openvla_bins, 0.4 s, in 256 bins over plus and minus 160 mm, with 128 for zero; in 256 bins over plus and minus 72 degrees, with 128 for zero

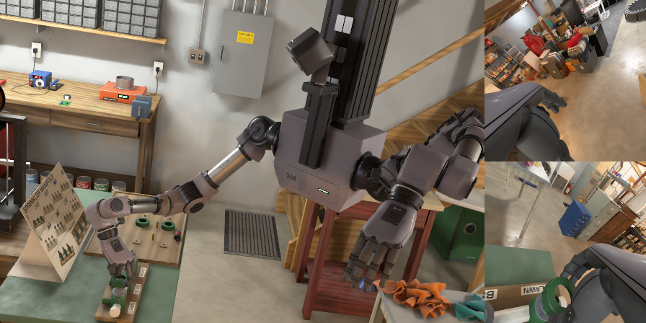R -390 373 1723, -16 92 35, 77 34 -54, 51, tips 14 14 124, 23 80 125, 5 79 125, -12 43 56, -28 40 51. L 236 202 1022, -16 92 36, 62 -19 76, 96, tips 15 12 123, 26 -105 124, 5 -106 125, -16 -106 122, -40 -102 103. Base. Camera 1148, 16 -92 -36

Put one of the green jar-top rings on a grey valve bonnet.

126 140 134 128 128 128 96 128 128 128 128 128 128 128 128 128 128 128 128 128 128 128 128 128 128 128 128 128 255 128 128 128 128 128 128 128 128 128 128 128 128 128 128 128 128 128 128
